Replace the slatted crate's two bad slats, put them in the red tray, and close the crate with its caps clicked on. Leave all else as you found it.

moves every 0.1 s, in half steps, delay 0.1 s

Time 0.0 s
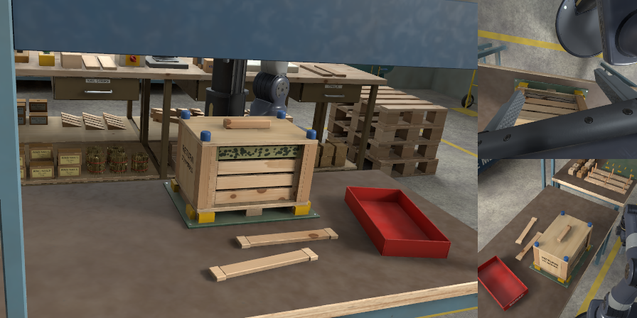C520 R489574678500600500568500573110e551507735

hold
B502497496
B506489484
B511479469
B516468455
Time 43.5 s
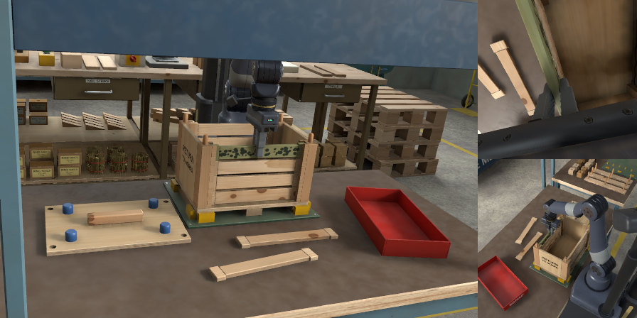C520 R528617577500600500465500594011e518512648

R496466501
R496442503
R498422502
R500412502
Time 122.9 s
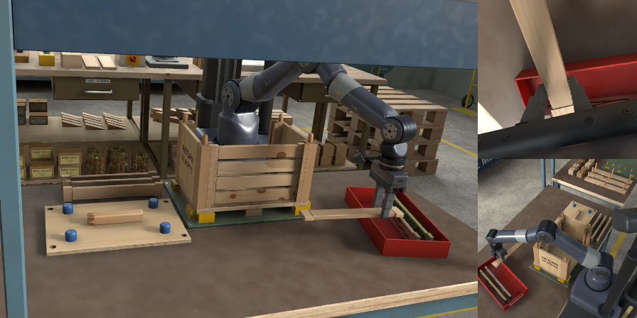C520 R618641559500600500480500598035e567552619

R588492553500510500500
R586492551500512500500
R577500546500512500500
R564506538500508498500
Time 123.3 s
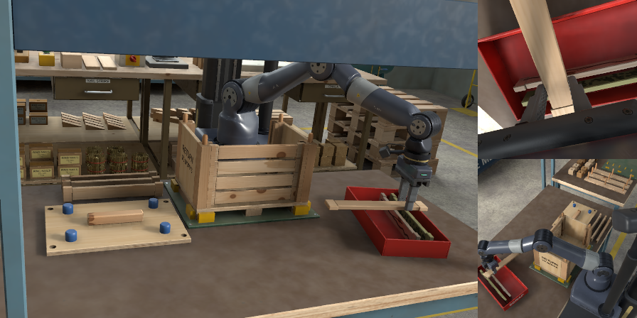C520 R637640570499600500488500599035e577558624

R542512527500506498500
R522518515
R511524509
R504526503
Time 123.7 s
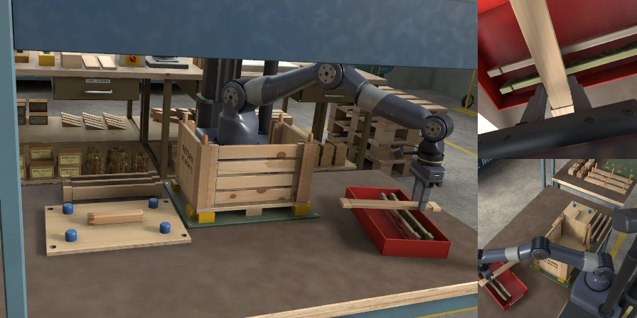C520 R646644575500600500492500600035e581564625

R500524502
R498522502
R496512501
hold
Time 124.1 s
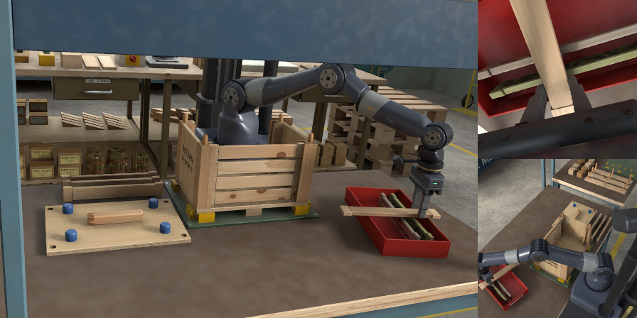C520 R646649576499600500492500600035e582566625

R498500500
hold
R498500500502500498511
hold
R500498500
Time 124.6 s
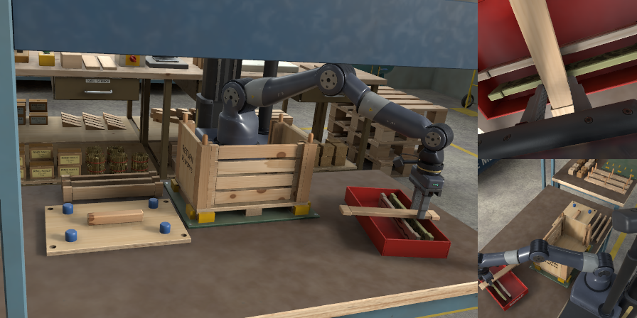C520 R646650576499600500492500600043e582567625

hold
R498494502500500498509
R498484500
R496470501498500500527
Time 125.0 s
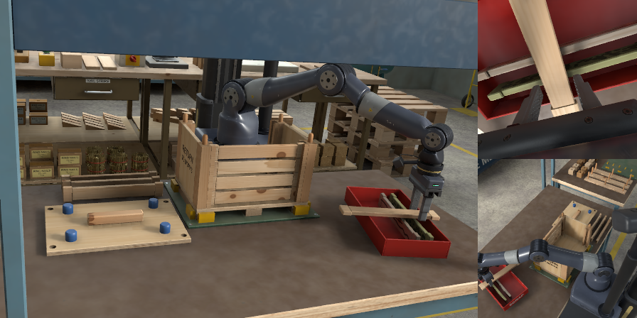C520 R646649576500600500492500600055e582566625

R488454504496500501500
R481448509492502501500
R473458508482504504500
R467476507471506508500
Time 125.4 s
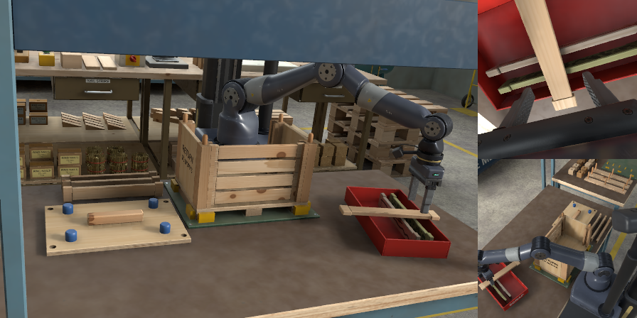C520 R644640576499600496493504600081e579555629

R463488509465506511500
R457492510465506511500
R455494510465506509500
R455494510465506509500
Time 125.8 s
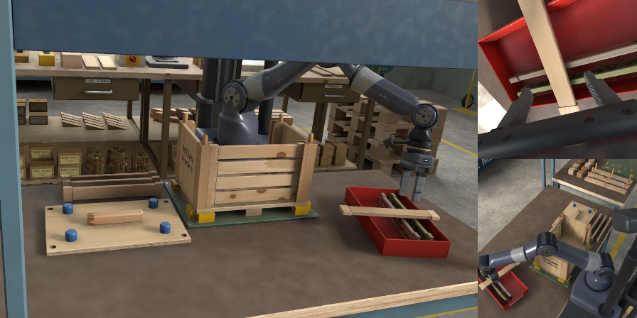C520 R636638578492595471496529596081e576544637

R455494514465506511500
R455494512465506511500
R455492512465506509500
R453492512465506509500
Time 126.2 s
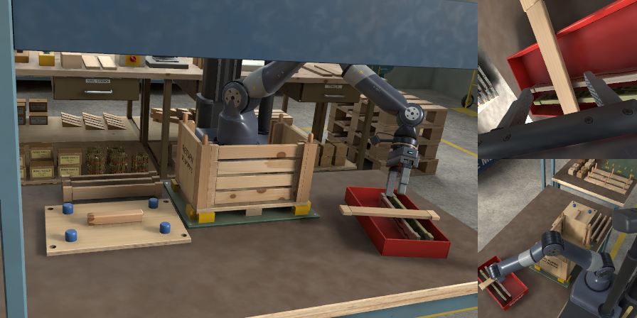C520 R626637580484584448497552585081e575538645

R453492512465508509500
R455492512465508511500
R457492512465506511500
R461492511469504508500
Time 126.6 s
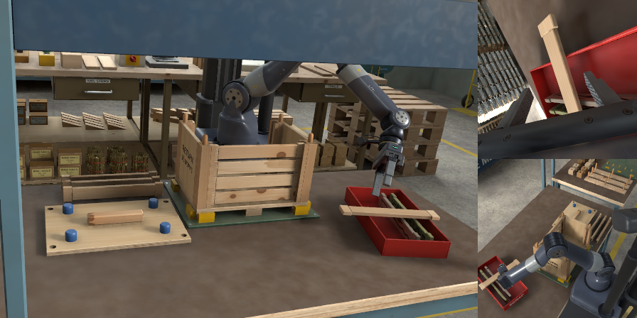C520 R617636583476566429497572569081e576537650

R471494510476504505500
R483494506486504504500
R490496503
R496498503498500500500
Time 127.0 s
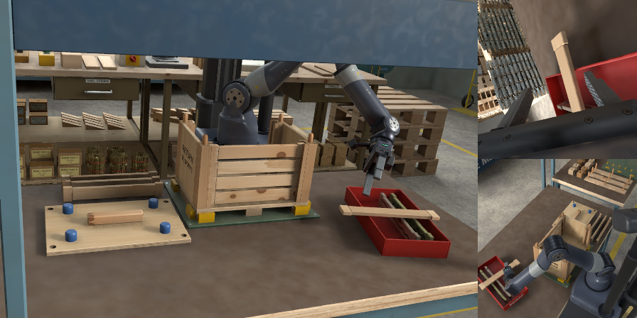C520 R612635585472554421495582557081e578538651

hold
R498500500
hold
hold
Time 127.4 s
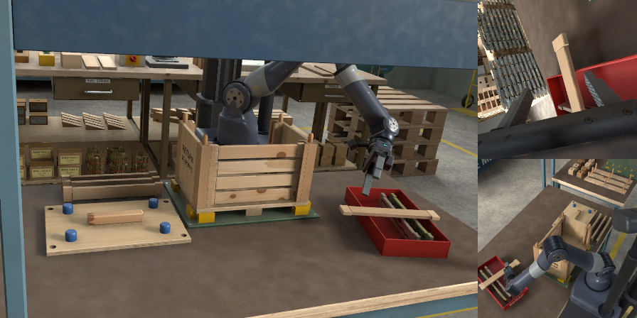C520 R612635585472554420495582557081e578538651

R496498499
hold
hold
R498500500
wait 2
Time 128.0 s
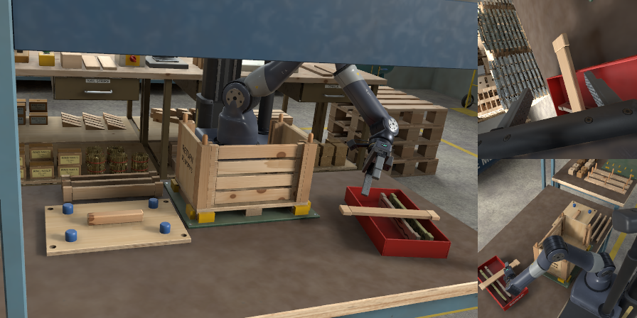C520 R612635584472554420495582557081e578538651

R504500497500496498500
R511504494501492494500
R525508491500484488500
R536510485500478484500
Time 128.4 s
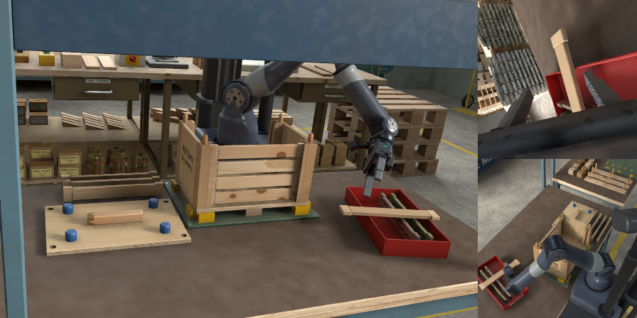C520 R615636583480555419495582557081e577537651

R540514481502472482500
R538516479501472480500
R531518476502478484500
R525522472501486490500
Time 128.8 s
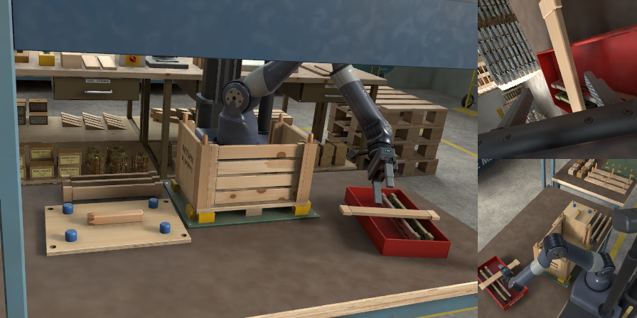C520 R623640579502557418495582557081e576538648

R517526461499492494500
R510530456
R503526459
R500518472
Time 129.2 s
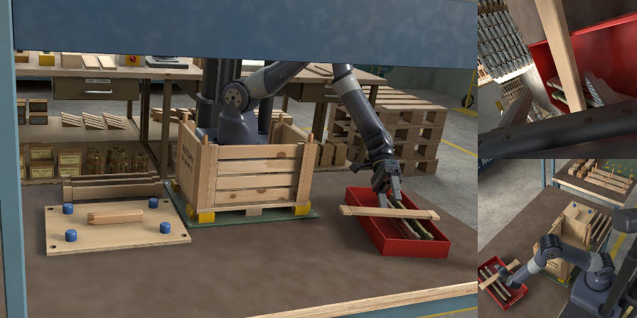C520 R626646570506557418496582557081e579544642

R498508486
hold
hold
R498496500500500500460
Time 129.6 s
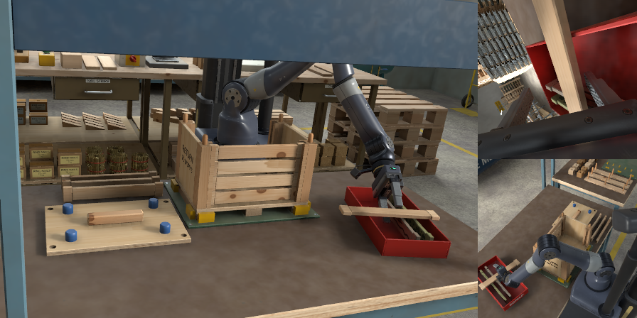C520 R626648568506557418496582557081e579545640

R498498500500500500460
R498498500500500500460
R498498502500500500460
R498498502500500500460
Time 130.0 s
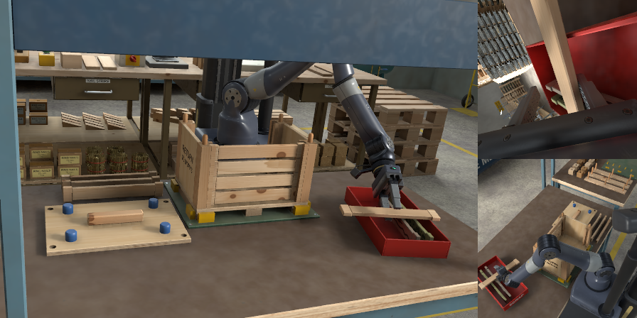C520 R626647568506557418495582557050e579545640

R498498500500500500460
R498498500500500500460
hold
hold
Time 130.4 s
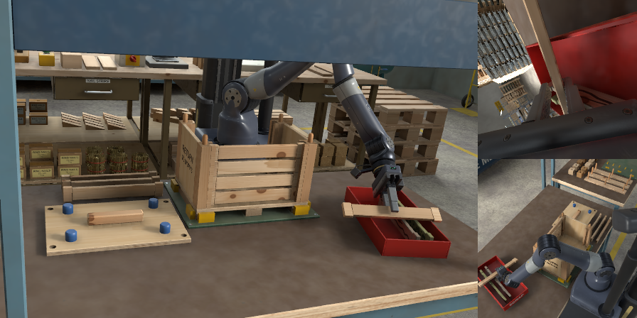C520 R626647568506557418495582557014e579545640

hold
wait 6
R498496502
hold
hold
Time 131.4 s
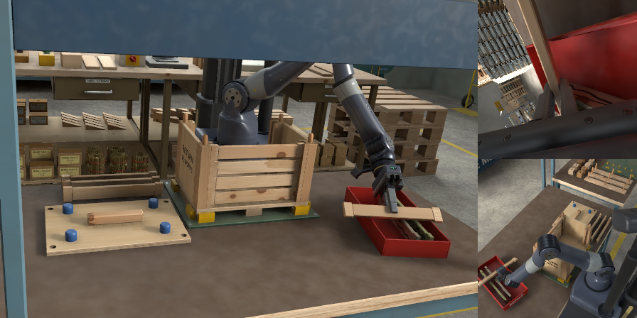C520 R626647568506557418495582557011e579545641

hold
R498484500
R496466501
R489442506502500500500
R477426511504498499500
